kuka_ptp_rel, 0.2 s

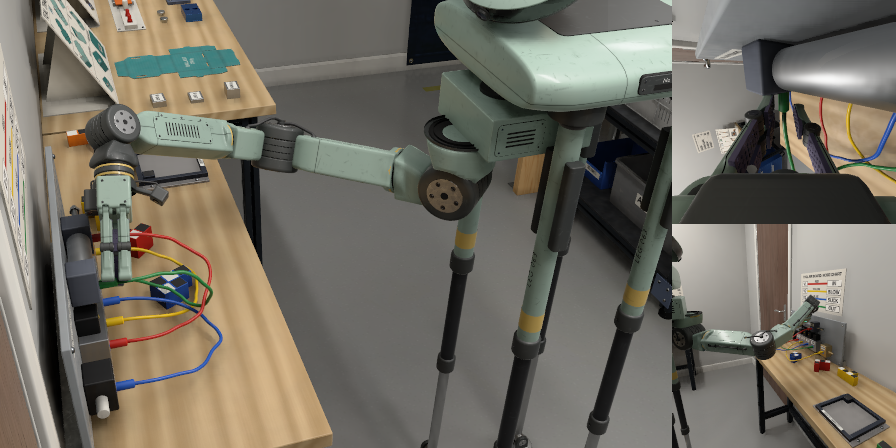R joints 46 85 -63 76 119 -80 36, 843 67 180, 14 78 -61, -1 -62 -79, 24. Torso joints 600. Base. Camera 860 1127 973, -28 -78 -57, -95 32 2

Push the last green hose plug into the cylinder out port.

PTP_REL {A1 1.72, A2 1.04, A3 0.26, A4 1.45, A5 0.84, A6 -0.27, A7 -0.30}
